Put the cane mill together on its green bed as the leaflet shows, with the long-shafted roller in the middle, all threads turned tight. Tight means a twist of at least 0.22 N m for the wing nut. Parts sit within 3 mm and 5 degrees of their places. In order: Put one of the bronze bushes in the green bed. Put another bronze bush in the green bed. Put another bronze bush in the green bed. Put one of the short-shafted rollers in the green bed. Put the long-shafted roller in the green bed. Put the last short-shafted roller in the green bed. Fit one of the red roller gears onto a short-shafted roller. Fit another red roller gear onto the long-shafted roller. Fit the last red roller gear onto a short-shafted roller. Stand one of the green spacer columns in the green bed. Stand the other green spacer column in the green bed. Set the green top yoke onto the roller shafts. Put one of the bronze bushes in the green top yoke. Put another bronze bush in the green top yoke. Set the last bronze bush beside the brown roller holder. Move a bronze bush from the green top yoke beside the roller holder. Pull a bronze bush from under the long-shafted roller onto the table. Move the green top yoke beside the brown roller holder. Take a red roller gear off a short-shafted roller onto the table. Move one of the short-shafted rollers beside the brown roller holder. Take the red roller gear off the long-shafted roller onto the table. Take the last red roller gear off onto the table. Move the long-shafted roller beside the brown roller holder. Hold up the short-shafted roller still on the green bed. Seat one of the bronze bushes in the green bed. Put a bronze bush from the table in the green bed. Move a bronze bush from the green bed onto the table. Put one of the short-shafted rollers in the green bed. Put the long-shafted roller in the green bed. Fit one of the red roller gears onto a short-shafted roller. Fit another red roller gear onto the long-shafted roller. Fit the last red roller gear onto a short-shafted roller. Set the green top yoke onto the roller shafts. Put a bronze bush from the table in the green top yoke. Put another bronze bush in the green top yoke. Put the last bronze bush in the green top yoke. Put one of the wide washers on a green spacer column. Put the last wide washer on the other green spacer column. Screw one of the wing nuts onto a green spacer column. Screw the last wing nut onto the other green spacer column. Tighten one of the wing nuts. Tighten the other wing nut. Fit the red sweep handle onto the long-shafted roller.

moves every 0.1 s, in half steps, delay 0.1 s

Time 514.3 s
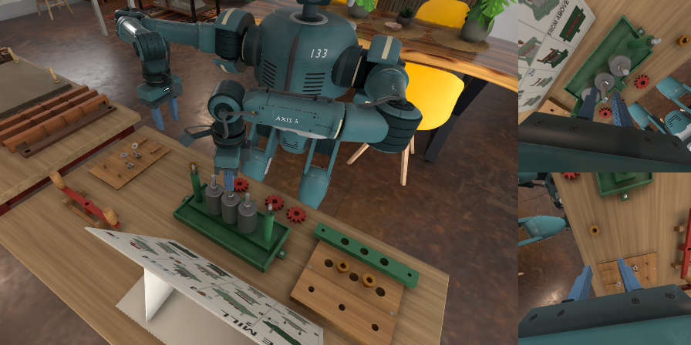C546 R436625418500600499447499415046e401582484 L484623362500600499506501600027e560575356

L512468502500500500540
L524486505500498500500e522488495
L534500509500496498500e532492493
L546514508500494498500e546504488
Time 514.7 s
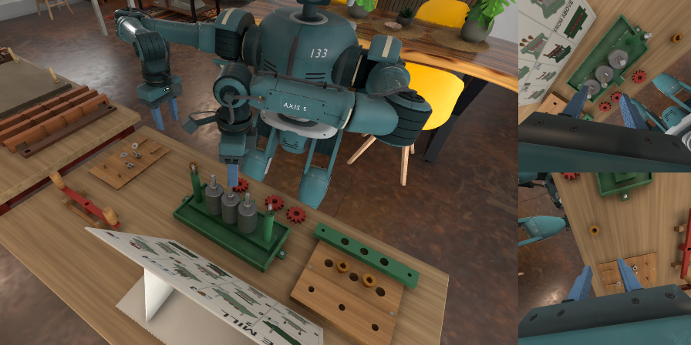C546 R436624418500600499447499415046e401582484 L488617363500600499505501600062e562571356

L554528510500494500500e554514486
L562540512500492500500e562520486
L571550515500492500500e568526488
L575562517502492500500e570528491
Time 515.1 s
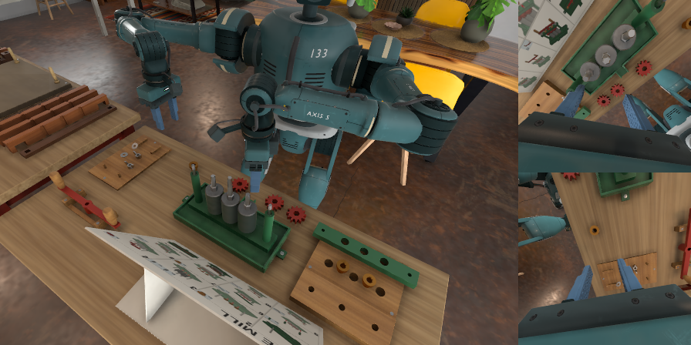C546 R436625418500600499447499415046e401582484 L501624365500600499499501600070e573574354

L577568515502492498500
L577572515502492498500
L573574515500492500500
L567574514500494500500
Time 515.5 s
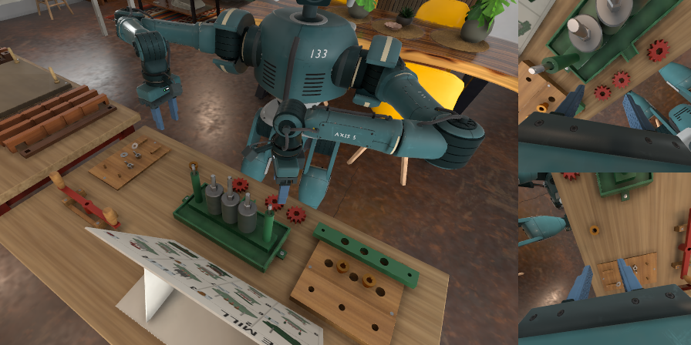C546 R436625418500600499447499415046e401582484 L517639368500600500493500600070e589580352

L558568512500494498500
L544562510500494498500
L532554507
L520544503500498500500
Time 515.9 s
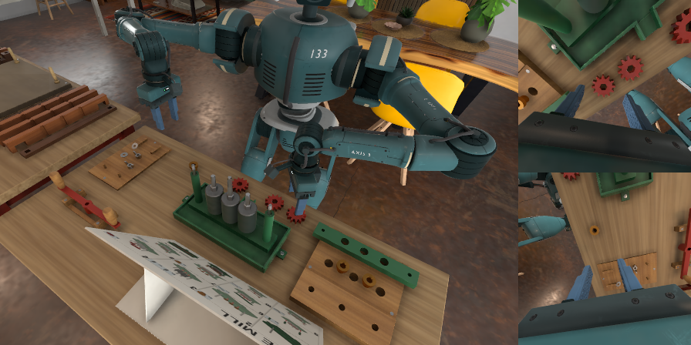C546 R436625418500600499447499415046e401582484 L528653371500600500489501599070e601588354

L510534502
L504522500
L502512500
hold
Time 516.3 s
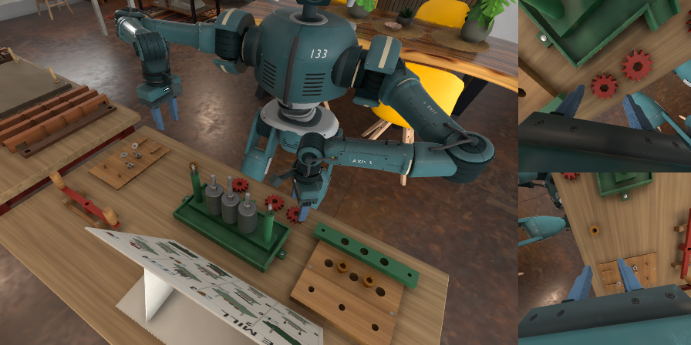C546 R436625418500600499447499415046e401582484 L531660371500600499489501599070e603592355

hold
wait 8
L500502498
hold
hold
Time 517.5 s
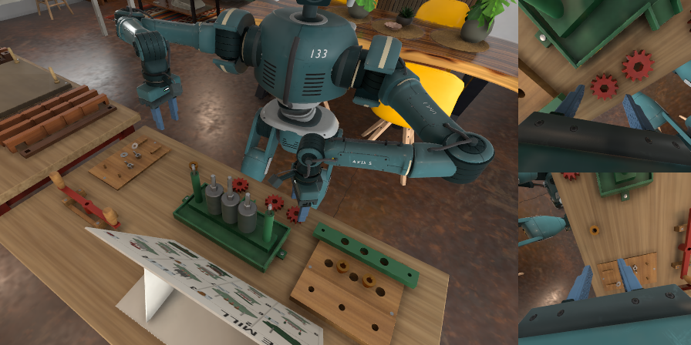C546 R436625418500600499447499415046e401582484 L531660371500600499489501599070e603593355

L500502500
L498512500
L498526498e494508500
L500534498e496510500
L500534500
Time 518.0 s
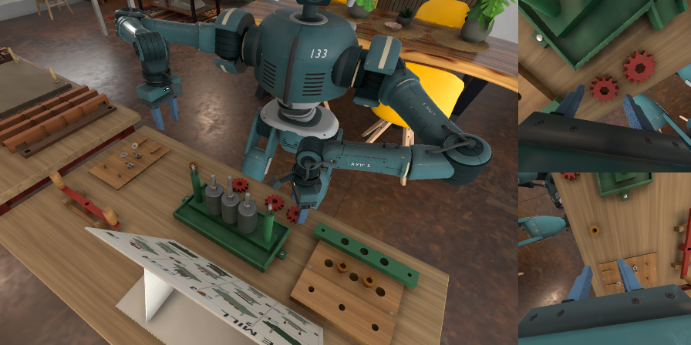C546 R436624418500600499447499415046e401582484 L530663371500600500489501599070e602594355

L500524500
L500512500
L500506500
hold
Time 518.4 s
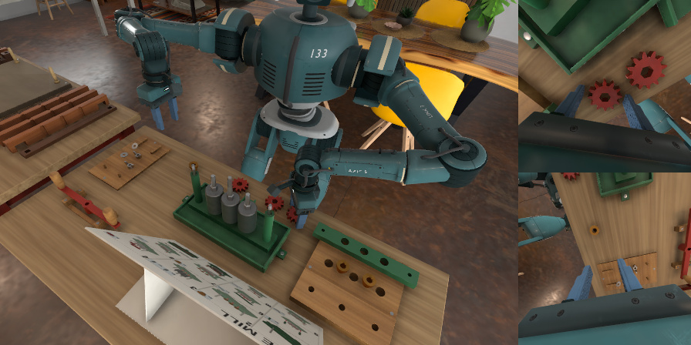C546 R436625418500600499447499415046e401582484 L530668371500600500489500599070e602596355

L500500500
L500500500500502500460
L500500500500502500460
L500500500500500500460
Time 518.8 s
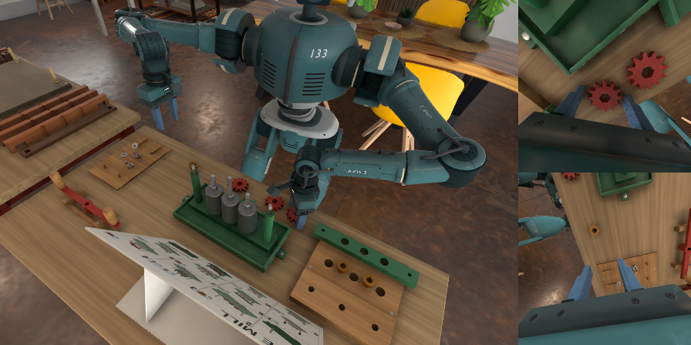C546 R436625418500600499447499415046e401582484 L530669371500600499489501599070e602596355

L500500500500500500460
L500498500500500500490
L500498500500500500490
L500500500500500500490
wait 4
L500486500
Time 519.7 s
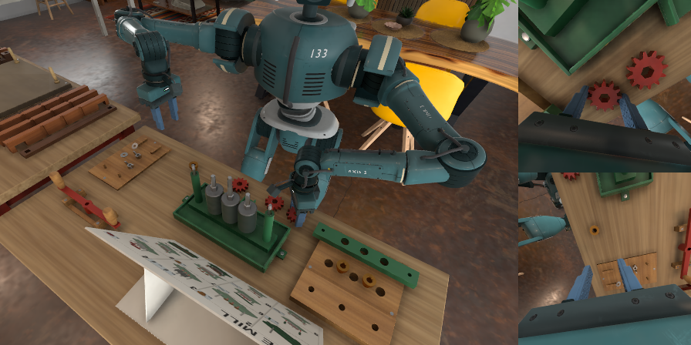C546 R436625418500600499447499415046e401582484 L530669371500600500489501599056e602596355

L500472500
L496454498500502500500
L494440496500504500500
L490434494500506500500
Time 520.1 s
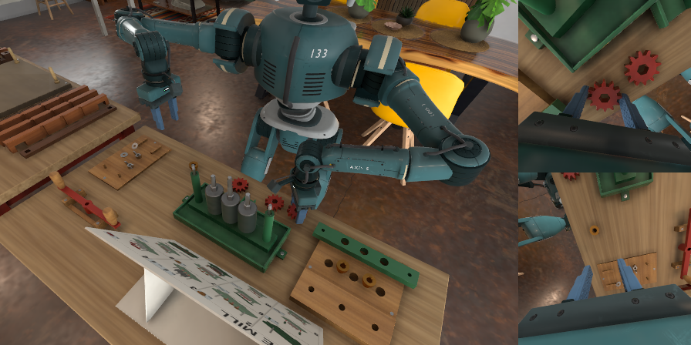C546 R436625418500600499447499415046e401582484 L530663371500600500490500599056e602594355

L486434495500508500500
Re500500500 L478436491500512500500e484462495
L472434487500516500500
L465432483500520500500
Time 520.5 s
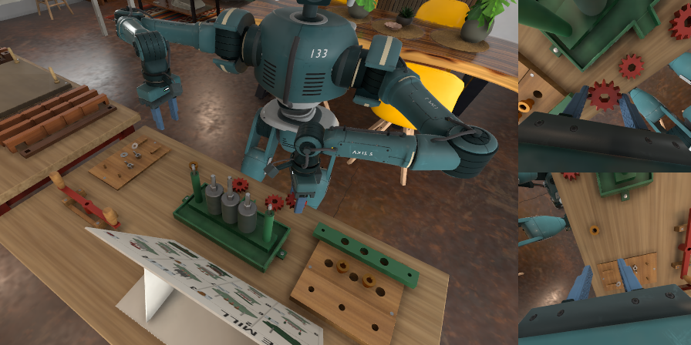C546 R436624418500600499447499415046e401582484 L527649369500600500496500600056e600587354

L459432481500522500500
L451430478500526502500
L445428476500528502500
L443432474500530500500
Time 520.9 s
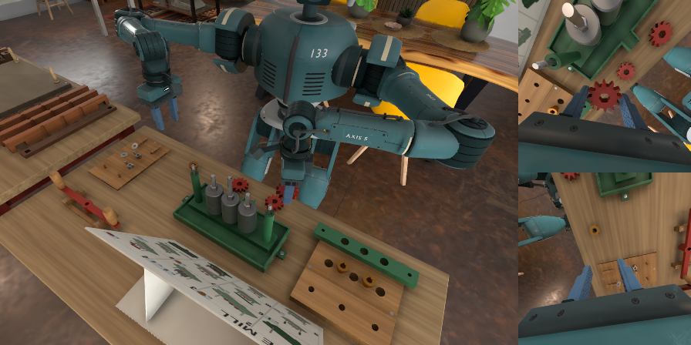C546 R436625418500600499447499415046e401582484 L518634365500600500513500599056e593580353

L443438472500530500500
L445448474498530500500
L449458478498528500500
L455472480500524502500e456484506
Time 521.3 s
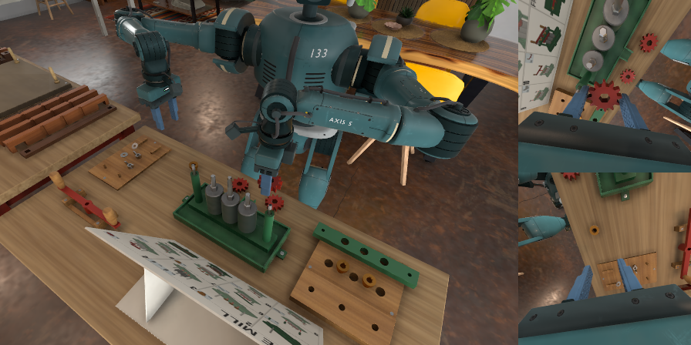C546 R436625418500600499447499415046e401582484 L506621360500600500535500594056e581574353

L461486481500520502500e464490505
L469500485498518500500e470496505
L476512489498514500500
L484520493500510500500
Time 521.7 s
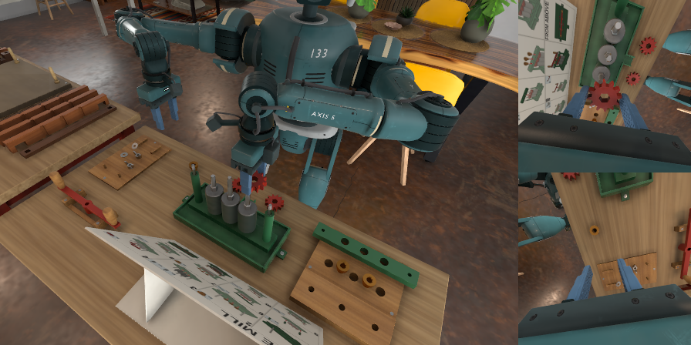C546 R436625418500600499447499415046e401582484 L497617356500600500550500587056e572572354

L492524494500506500500
L496520498
L498512500
hold
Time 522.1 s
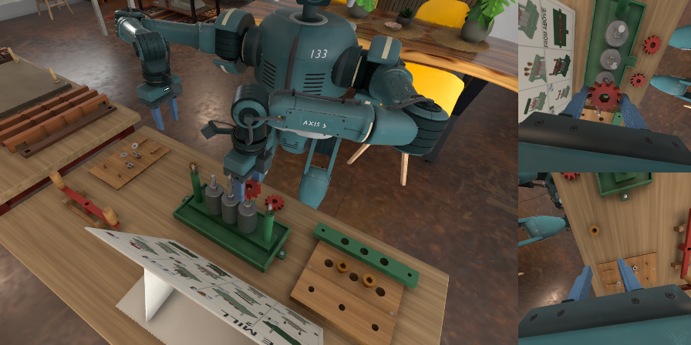C546 R436624418500600499447499415046e401582484 L495622354500600499554500584056e570574354

L500500500
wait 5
L500500502
L500504504500502500500
L500508504
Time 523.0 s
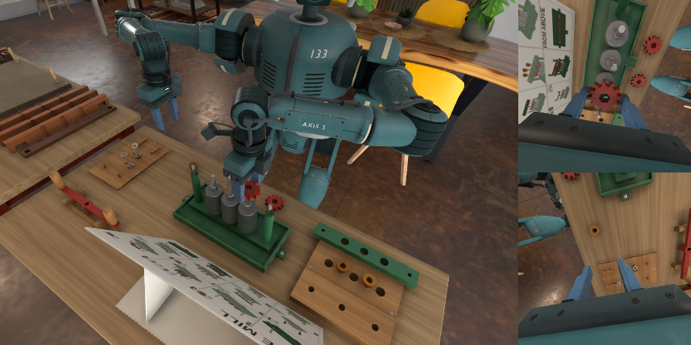C546 R436625418500600499447499415046e401582484 L495623355500600499554500584056e570575354

L500510500
L500510500
L500510500
L500510500
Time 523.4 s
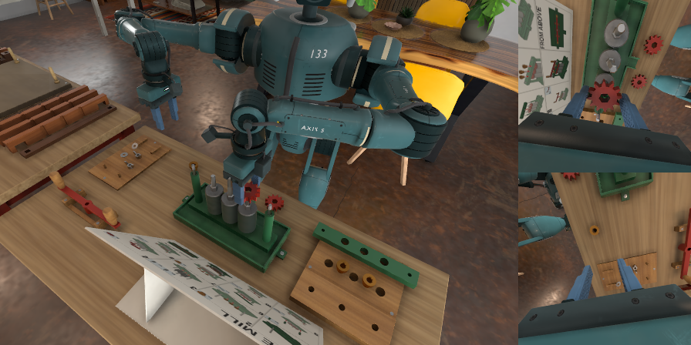C546 R436625418500600499447499415046e401582484 L495625355500600499555500583056e570576354

L500510500
L500508500
L500508500
L500510500
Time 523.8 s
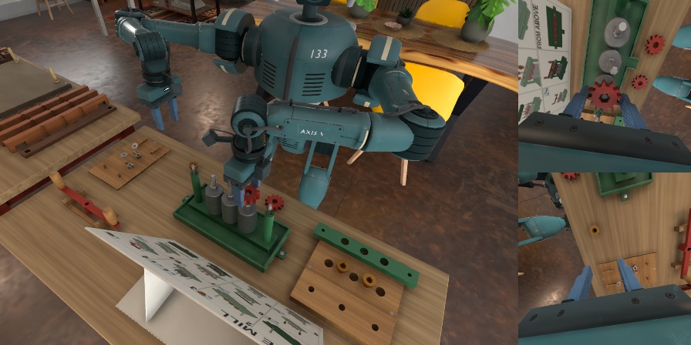C546 R436625418500600499447499415046e401582484 L495627355500600499555500584056e570577354

L500510500
L500508500
L500508500
L500510500
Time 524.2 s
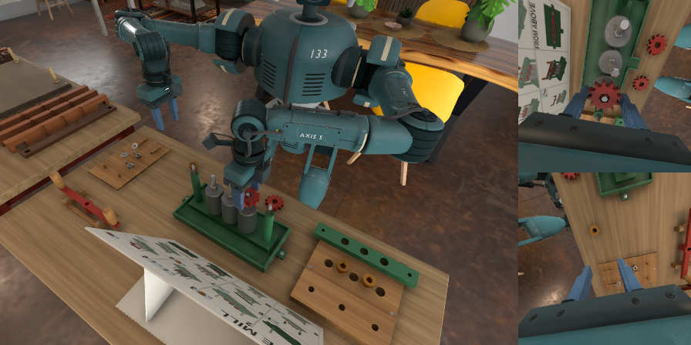C546 R436625418500600499447499415046e401582484 L495630355500600499555500584056e570578353

L500510500
L500510500
L500510500
L500510500
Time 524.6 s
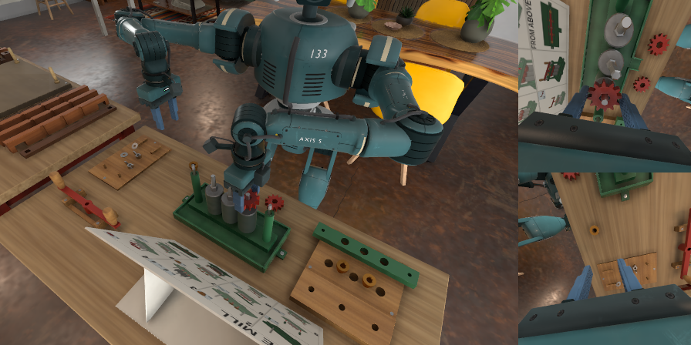C546 R436625418500600499447499415046e401582484 L495632355500600500555500583056e570580353

L500508500
L500508500
L500510500
L500510502
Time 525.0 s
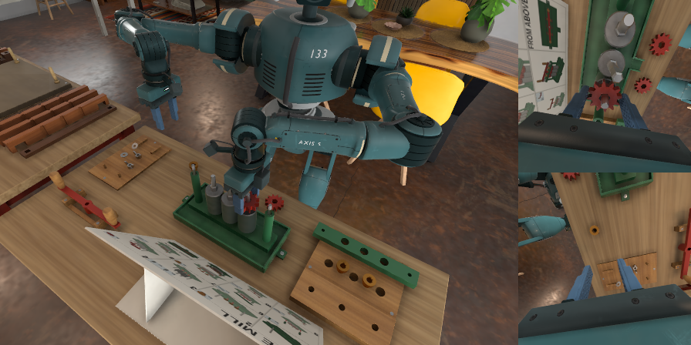C546 R436625418500600499447499415046e401582484 L495634355500600499555501583056e570581353

L500510500
L500510500
L500510500
L500508500
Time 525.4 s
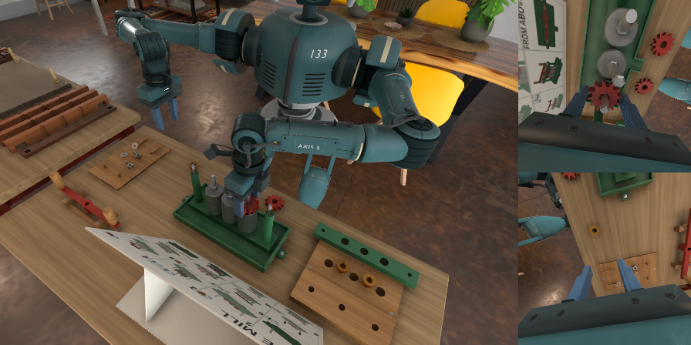C546 R436625418500600499447499415046e401582484 L495637355500600500555500583056e570582353

L500508500
hold
hold
L500502500500500500511
